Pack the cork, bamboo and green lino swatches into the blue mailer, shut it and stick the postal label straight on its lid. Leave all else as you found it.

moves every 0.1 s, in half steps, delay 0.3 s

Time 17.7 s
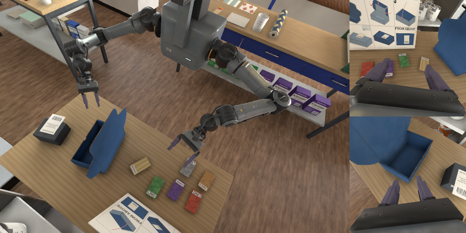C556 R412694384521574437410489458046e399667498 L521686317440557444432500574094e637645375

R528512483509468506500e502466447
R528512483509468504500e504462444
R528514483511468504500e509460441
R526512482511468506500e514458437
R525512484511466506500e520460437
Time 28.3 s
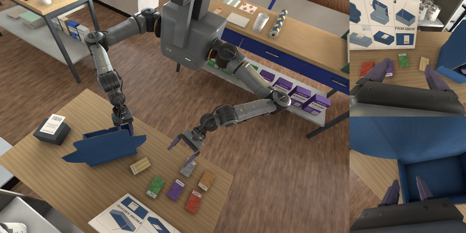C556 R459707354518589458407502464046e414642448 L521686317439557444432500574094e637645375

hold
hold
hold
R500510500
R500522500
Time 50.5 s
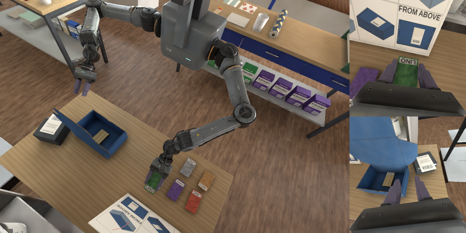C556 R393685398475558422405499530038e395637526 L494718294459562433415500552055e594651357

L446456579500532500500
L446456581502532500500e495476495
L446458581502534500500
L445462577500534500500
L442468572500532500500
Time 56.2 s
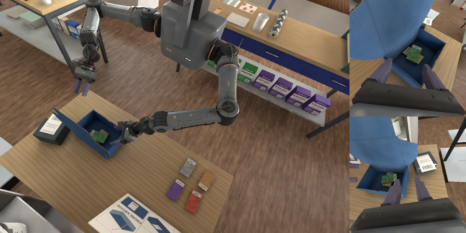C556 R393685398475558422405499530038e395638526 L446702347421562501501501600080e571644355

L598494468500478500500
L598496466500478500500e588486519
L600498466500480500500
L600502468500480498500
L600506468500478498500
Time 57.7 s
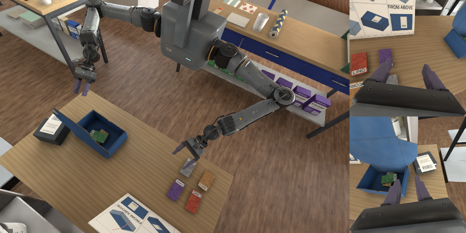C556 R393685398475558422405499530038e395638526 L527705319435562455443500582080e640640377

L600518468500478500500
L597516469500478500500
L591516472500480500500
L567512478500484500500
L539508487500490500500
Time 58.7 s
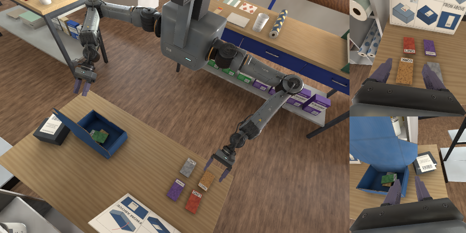C556 R393685398475558422405499530038e395638526 L571713305453562436419500559080e654635394

hold
L498500502
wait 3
L498508498
L495518493
L488534488
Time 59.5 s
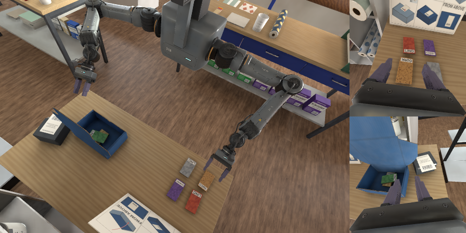C556 R393685398475558422405499530038e395638526 L570713305454562436419500559080e654635394

L485548485500498500500
L485550485
L490546488
L495538493
L498530498
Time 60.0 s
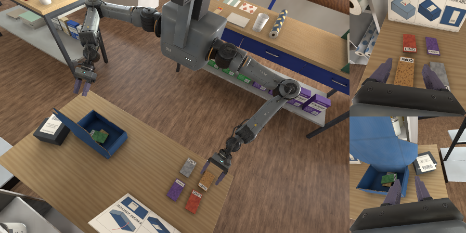C556 R393685398475558422405499530038e395638526 L568722302454562436419500558080e650638389

L500520500
L500512500
L500506500
hold
hold
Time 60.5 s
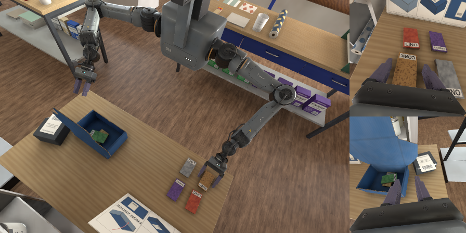C556 R393685398475558422405499530038e395638526 L567731301454562436419500558080e646642384

L500500500500500500460
L500500500500500500460
L500500500500500500460
hold
L500500500500500500460
L500500500500500500460
L500500500500500500490
L500500500500500500490
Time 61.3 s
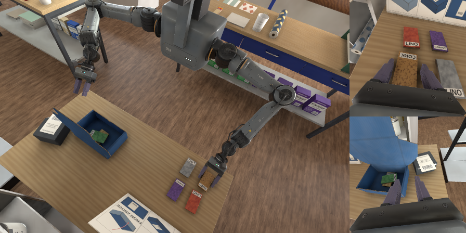C556 R393685398475558422405499530038e395638526 L567731301454562436419500558063e646642384

L500500500500500500490
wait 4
L500488500
L498474500
L491458502500502500500
L480446506500504500500
L452450515500510500500
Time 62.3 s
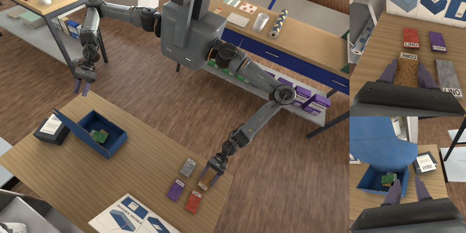C556 R393685398475558422405499530038e395638526 L566729301454562436419500558055e646642384

L424460524500518500500
L407468531500522500500
L402470534500522500500
L402470534500524500500
L402468534500524500500
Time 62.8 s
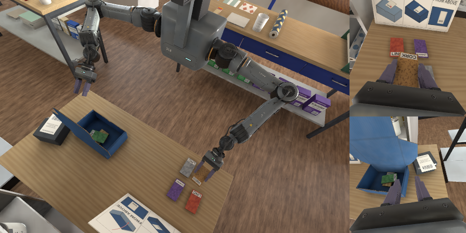C556 R393685398475558422405499530038e395638526 L554717305448562441425500566055e647640385

L402468534500522500500
L400470534500522500500e457502459
L402470534500524500500
L402468534500524500500
L404472537502522500500
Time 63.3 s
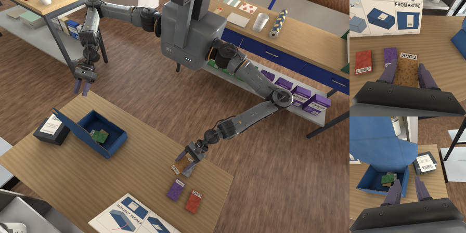C556 R393685398475558422405499530038e395638526 L527709316437562453441500581055e639643377

L404476537502522500500
L402480534500522500500
L402482534500522500500
L402484536500522500500
L402490536500522500500e424498469
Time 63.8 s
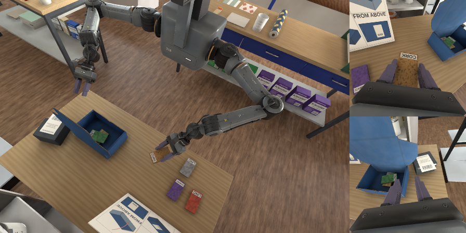C556 R393685398475558422405499530038e395638526 L502702325429562467458500591055e624644366

L401496538500524500500
L402498536500524500500
L402504536500522502500
L402506536500522502500
L401508538500522500500
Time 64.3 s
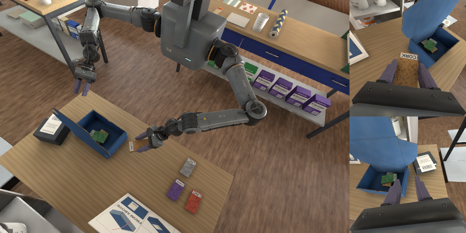C556 R393685398475558422405499530038e395638526 L475698335423562484479500598055e602645357

L402508536500522500500
L402510536500522500500
L402510536500522500500
L401510538500522500500
L404508537500522500500
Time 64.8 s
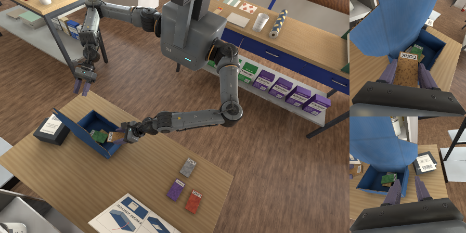C556 R393685398475558422405499530038e395638526 L444701347421562503503499600055e576647355

L408508536500520502500
L414508533498518502500
L436506525498514500500
L461502513500510500500
L485502505
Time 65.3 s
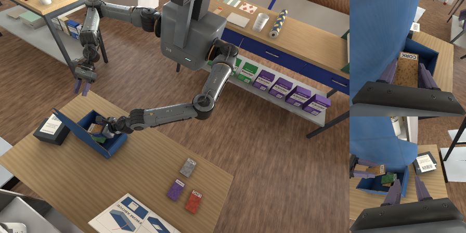C556 R393685398475558422405499530038e395638526 L420703357423561518522499598055e546647363

L498500502
hold
hold
L500522498
L500546498
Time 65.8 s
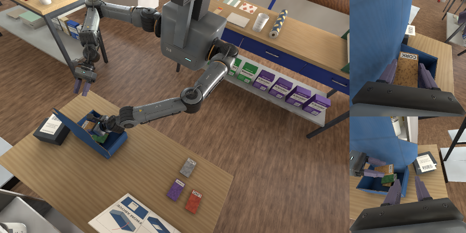C556 R393685398475558422405499530038e395638526 L411704361425561524530500595055e534646370

L502558502
L502560502
L500552500
L500542498
L500532500
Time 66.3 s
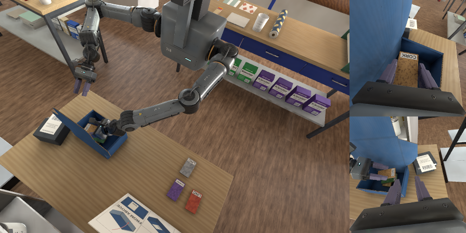C556 R393685398475558422405499530038e395638526 L411714361425561524530500595055e532650372

L500524500
L500514500
L500508500500500500515
hold
L500502500
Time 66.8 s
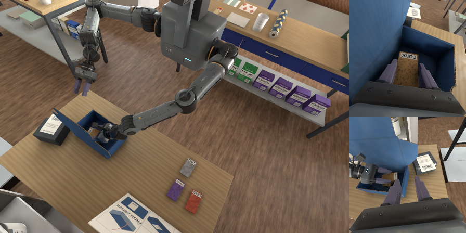C556 R393685398475558422405499530038e395638526 L411723360425561524530500595055e530656376

hold
hold
hold
hold
hold
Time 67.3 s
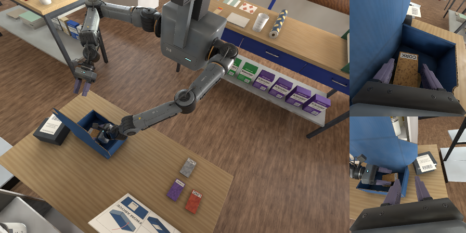C556 R393685398475558422405499530038e395638526 L411724361425561524530500595070e529657376

hold
R496498497502496500540 L500486500
R493498493504490501540 L500468500
R486494485508484501540 L500442498
R479492482514478503540 L504422499500500498510
R475490479516474501528 L518412499499498496500
R476490477516472501500 L534412502499496496500
R475492479518470501500 L552418504499496494500
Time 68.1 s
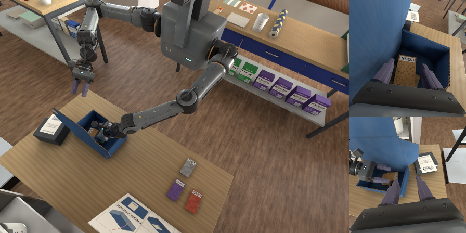C556 R391685396480560423403498523052e395637525 L411717361425561524530500595070e531653373

R475490479518470501500 L564422504500496492500
R473490479518472503500 L569422503498496489500
R473490479518472503500 L571422503498496489500
R473490479518472501500 L571426501500494490500
R473490481518472501500 L568432496500494490500
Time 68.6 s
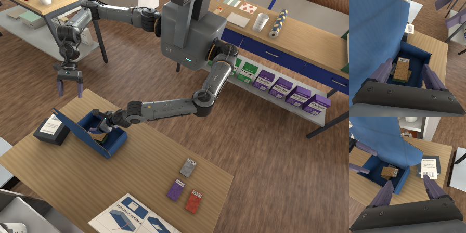C556 R384682390500572431400495495080e393635513 L422694361427565520526500597080e546640362

R473490481518470503500 L564446484498496489500
R473490481518470503500 L559462470498496489500
R475492481516474501500 L552480453500494490500
R477492483514476501500e544450394 L546496439500494490500
R482494488512482502500 L541512424500494490500
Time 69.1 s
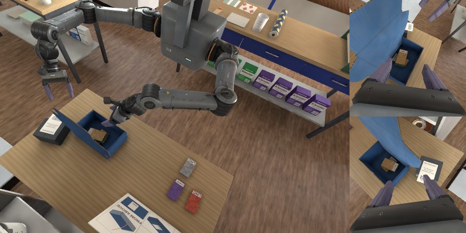C556 R377680385516583446406496467080e394627491 L441675360432572515521500598080e562627357

R485492493507490503500 L536526415498496489500
R492498499 L531532410498496489500
L528530416498494489500
L522522437
R500500500 L514516460499498496500
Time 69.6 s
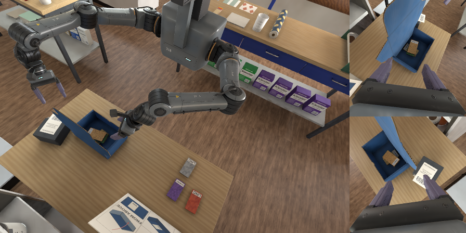C556 R372677381524588459414500449080e404617466 L452674344438578511516499599080e567623356

L508510481
L501502496
hold
hold
R505508493e495502507 L492508500
